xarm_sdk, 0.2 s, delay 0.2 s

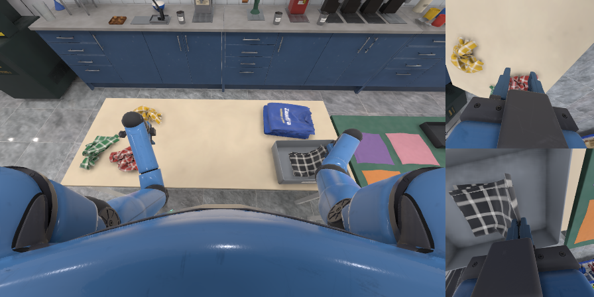R 472 -633 134, 0 -13 -99, 2 -99 13, 7. L 524 391 248, 21 12 -97, -96 -14 -23, 40. Base. Head 0 62. Camera 95 0 945, 47 0 -88, 0 -100 0
right.set_servo_cartesian([472.4, -633.3, 134.3, 172.6, 0.3, 0.8])
right.set_gripper_position(66)
left.set_servo_cartesian([524.3, 390.9, 247.9, -166.8, 4.8, -80.7])
left.set_gripper_position(359)
base.move(0.0, 0.0, 0.0)
head.move(0.1, 62.0)

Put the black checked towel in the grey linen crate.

right.set_servo_cartesian([472.6, -639.3, 130.9, 172.1, 0.3, 0.8])
right.set_gripper_position(62)
left.set_servo_cartesian([524.2, 391.1, 247.9, -166.8, 4.8, -80.7])
base.move(0.0, 0.1, 0.0)
